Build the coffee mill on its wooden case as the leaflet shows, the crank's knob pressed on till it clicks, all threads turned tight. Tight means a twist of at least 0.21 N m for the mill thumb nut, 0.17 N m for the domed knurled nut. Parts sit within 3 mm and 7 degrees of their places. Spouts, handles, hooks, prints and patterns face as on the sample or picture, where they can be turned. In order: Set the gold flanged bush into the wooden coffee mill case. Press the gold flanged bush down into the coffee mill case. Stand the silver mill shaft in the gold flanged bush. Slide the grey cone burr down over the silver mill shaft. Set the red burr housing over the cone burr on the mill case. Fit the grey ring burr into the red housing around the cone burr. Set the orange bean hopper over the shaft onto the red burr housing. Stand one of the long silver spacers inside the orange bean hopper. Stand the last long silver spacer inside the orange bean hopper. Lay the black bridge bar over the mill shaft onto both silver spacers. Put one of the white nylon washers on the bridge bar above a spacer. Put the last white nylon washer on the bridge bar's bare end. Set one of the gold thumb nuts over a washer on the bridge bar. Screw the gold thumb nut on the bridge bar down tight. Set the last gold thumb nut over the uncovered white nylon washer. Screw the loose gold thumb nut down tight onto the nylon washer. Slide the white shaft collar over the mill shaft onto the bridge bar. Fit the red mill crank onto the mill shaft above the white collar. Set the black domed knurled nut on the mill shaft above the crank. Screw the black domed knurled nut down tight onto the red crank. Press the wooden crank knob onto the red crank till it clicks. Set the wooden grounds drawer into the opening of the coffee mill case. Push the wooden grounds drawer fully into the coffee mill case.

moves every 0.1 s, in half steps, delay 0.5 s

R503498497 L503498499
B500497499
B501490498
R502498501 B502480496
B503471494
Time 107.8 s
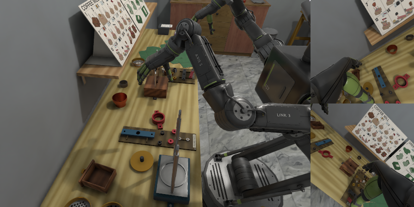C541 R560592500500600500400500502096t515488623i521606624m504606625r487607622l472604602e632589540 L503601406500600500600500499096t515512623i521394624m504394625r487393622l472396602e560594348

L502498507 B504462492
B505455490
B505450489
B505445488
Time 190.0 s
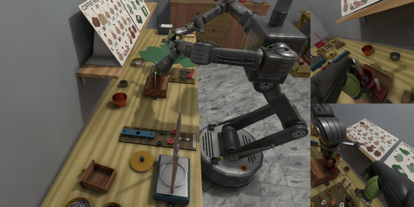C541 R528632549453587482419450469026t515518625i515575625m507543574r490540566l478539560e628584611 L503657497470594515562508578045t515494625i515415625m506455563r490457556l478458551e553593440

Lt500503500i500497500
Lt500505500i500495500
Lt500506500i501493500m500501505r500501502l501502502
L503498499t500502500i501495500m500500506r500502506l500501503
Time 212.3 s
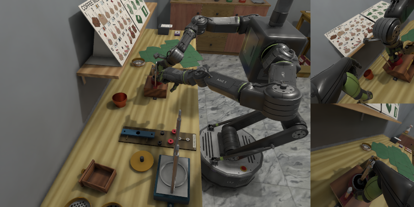C541 R503659498470595492470499595039t516510625i515582626m507545563r490543556l478541551e566596540 L514632442460587529571550450054t515500625i515406625m506456574r490460566l478461560e594587356

R504436501r500500502
R503422503r500500502
R501414503l501500501e504452501
R502412501m500500501l501500501e505448498
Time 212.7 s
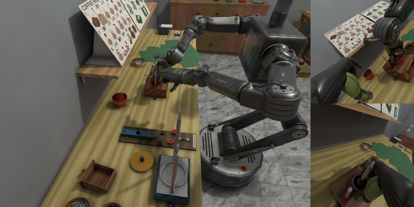C541 R503659498470595492470499595042t515507625i515586625m507543572r490541563l478540556e566595540 L514632442460587529571550450054t515500625i515406625m506456574r490460566l478461560e594587356

R502418501
R502430501
R501448503
R501466503500498500500
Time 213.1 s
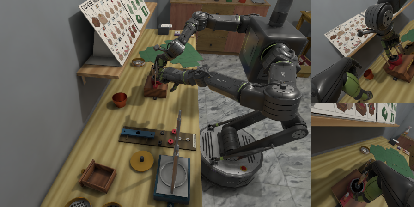C541 R503646498470595492470498596042t515508625i515586625m507543574r490540565l478540558e566589542 L514632442460587529571550450054t515500625i515406625m506456574r490460566l478461560e594587356

R501484503
R504494501500500500500
R504498501
hold
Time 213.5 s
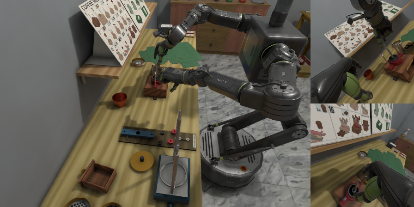C541 R503629498470595492471498596042t515508625i515586625m507543574r490540566l479540559e567579542 L514632442460587529571550450054t515500625i515406625m506456574r490460566l478461560e594587356

B502500500
B511500500
B523500500
B531500500
